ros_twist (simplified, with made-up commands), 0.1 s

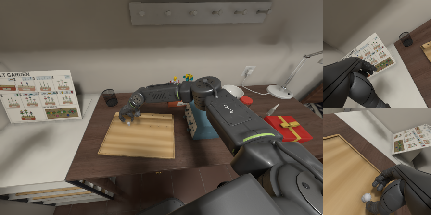R 586 6 59, 0 0 -100, 41 91 0, 30, tips 12 18 105, 20 61 105, 5 61 105, -8 34 56, -18 33 50. L 459 337 353, 0 0 -100, -100 0 0, 81, tips 13 10 103, 18 -89 104, 3 -90 105, -11 -90 102, -24 -88 86. Base. Head -21 46. Camera 129 -27 592, 65 -25 -72, -35 -93 0

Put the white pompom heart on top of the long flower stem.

right_twist: {linear: {x: 0.002, y: 0.011, z: -0.079}, angular: {x: 0.00, y: 0.00, z: 0.00}}
right_gripper: {position: 0.030}
right_thumb: {thumb_x: 0.000, thumb_y: 0.000, thumb_z: 0.000}
right_index: {index_x: 0.000, index_y: 0.000, index_z: 0.000}
right_middle: {middle_x: 0.000, middle_y: 0.000, middle_z: 0.000}
right_ring: {ring_x: 0.000, ring_y: 0.000, ring_z: 0.000}
right_little: {little_x: 0.000, little_y: 0.000, little_z: 0.000}
left_twist: {linear: {x: 0.000, y: 0.000, z: 0.000}, angular: {x: 0.00, y: 0.00, z: 0.00}}
left_gripper: {position: 0.081}
left_thumb: {thumb_x: 0.000, thumb_y: 0.000, thumb_z: 0.000}
left_index: {index_x: 0.000, index_y: 0.000, index_z: 0.000}
left_middle: {middle_x: 0.000, middle_y: 0.000, middle_z: 0.000}
left_ring: {ring_x: 0.000, ring_y: 0.000, ring_z: 0.000}
left_little: {little_x: 0.000, little_y: 0.000, little_z: 0.000}
cmd_vel: {linear: {x: 0.000, y: 0.000}, angular: {z: 0.00}}
head: {pan: 0.00, tilt: 0.00}
